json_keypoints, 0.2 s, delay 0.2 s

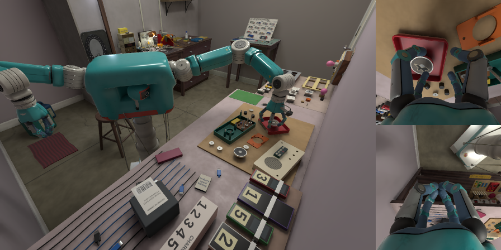R 369 -318 177, 0 0 -100, 3 100 0, 5, tips 0 -9 124, 9 0 124, 0 9 123, -9 0 123. L 354 672 64, 1 1 -100, 75 -66 0, 64, tips 0 39 123, 38 0 123, 0 -39 123, -39 0 122. Base. Camera 984 138 598, -79 13 -60, 18 98 -2
{"right": {"points": [368.4, -318.6, 297.4, 368.2, -330.3, 177.4, 368.8, -305.7, 177.5], "thumb": [0.0, -9.0, 123.5], "index": [9.4, 0.0, 123.7], "middle": [0.0, 9.0, 123.4], "ring": [-9.4, 0.0, 122.8]}, "left": {"points": [352.9, 671.5, 184.2, 385.3, 644.4, 64.3, 322.2, 699.8, 64.1], "thumb": [0.0, 38.6, 122.8], "index": [38.3, 0.0, 122.6], "middle": [0.0, -38.7, 122.7], "ring": [-38.5, 0.0, 122.5]}, "base": [0.0, 0.0, 0.000]}

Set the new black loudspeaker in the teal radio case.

{"right": {"points": [368.7, -318.7, 297.2, 368.4, -330.1, 177.1, 369.1, -306.0, 177.3], "thumb": [0.0, -8.8, 123.4], "index": [9.8, 0.0, 123.4], "middle": [0.0, 9.2, 122.7], "ring": [-9.1, 0.0, 122.6]}, "left": {"points": [406.2, 587.1, 188.9, 444.1, 566.4, 69.2, 369.6, 607.1, 68.7], "thumb": [0.0, 38.1, 122.8], "index": [38.6, 0.0, 122.7], "middle": [0.0, -38.9, 122.7], "ring": [-39.3, 0.0, 123.0]}, "base": [-0.2, 0.0, 0.000]}
